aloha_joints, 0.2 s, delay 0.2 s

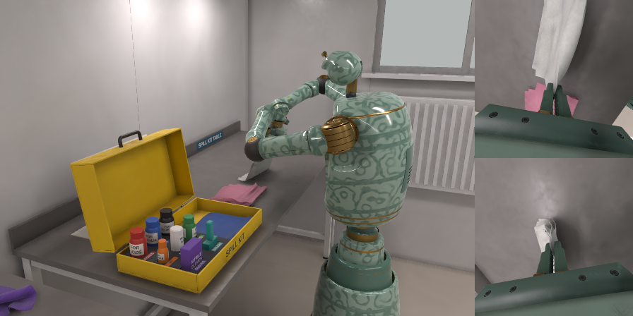R joints 124 45 -121 116 -113 78 -43, 488 -211 118, 20 0 -98, -98 2 -20, 4. L joints 82 1 -70 88 110 -135 38, 491 -50 117, 19 1 -98, -98 0 -19, 5. Torso joints 289. Base. Camera -201 1583 667, 42 -86 -30, -90 -43 -1
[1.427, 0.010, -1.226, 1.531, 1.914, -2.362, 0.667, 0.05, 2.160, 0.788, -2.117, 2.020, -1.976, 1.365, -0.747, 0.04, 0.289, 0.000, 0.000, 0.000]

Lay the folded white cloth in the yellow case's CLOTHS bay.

[1.538, 0.039, -1.191, 1.547, 2.025, -2.424, 0.707, 0.04, 2.269, 0.746, -2.085, 1.985, -1.901, 1.418, -0.790, 0.00, 0.289, 0.000, 0.000, 0.000]
